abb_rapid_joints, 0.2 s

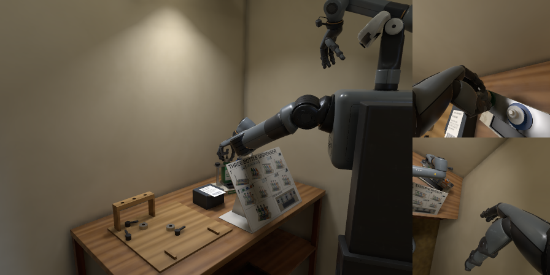R joints 143 30 -81 62 -69 104 -149, 387 116 691, -7 -39 -92, 89 39 -23, 96, tips 17 -13 122, 29 106 123, 6 107 125, -18 107 121. L joints 15 57 -14 81 21 -93 96, 522 604 180, -1 0 -100, 2 -100 -1, 26, tips 21 -26 123, 26 -69 124, 6 -68 124, -13 -41 60. Torso joints 791. Base. Camera -967 268 653, 93 29 -23, 29 -96 -1
T_ROB_R: MoveAbsJ [143.0,30.3,-80.7,62.2,-68.9,104.5,-148.9], vmax, fine, tool0;
T_ROB_R: g_MoveTo 96.0;
T_ROB_R: Set_thumb [16.8,-12.8,121.9];
T_ROB_R: Set_index [29.1,106.0,123.5];
T_ROB_R: Set_middle [5.6,107.0,124.6];
T_ROB_R: Set_ring [-18.0,106.8,121.1];
T_ROB_L: MoveAbsJ [15.4,56.6,-14.5,81.5,21.4,-92.9,95.9], vmax, fine, tool0;
T_ROB_L: g_MoveTo 26.1;
T_ROB_L: Set_thumb [21.3,-25.7,123.3];
T_ROB_L: Set_index [25.5,-68.9,124.4];
T_ROB_L: Set_middle [5.6,-67.6,123.6];
T_ROB_L: Set_ring [-13.3,-40.6,60.5];
Set_torso [790.8];
Set_base [0.0,0.0,0.0];

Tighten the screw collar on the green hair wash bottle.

T_ROB_R: MoveAbsJ [142.8,30.3,-80.8,62.1,-69.0,104.3,-149.1], vmax, fine, tool0;
T_ROB_R: Set_thumb [16.8,-12.7,121.9];
T_ROB_R: Set_index [29.1,105.9,123.5];
T_ROB_L: MoveAbsJ [14.7,57.2,-14.4,82.4,21.5,-91.1,93.8], vmax, fine, tool0;
T_ROB_L: g_MoveTo 11.1;
T_ROB_L: Set_thumb [20.3,-58.7,110.3];
T_ROB_L: Set_index [24.5,-50.9,119.4];
T_ROB_L: Set_middle [5.6,-54.6,118.6];
T_ROB_L: Set_ring [-13.2,-40.6,58.4];
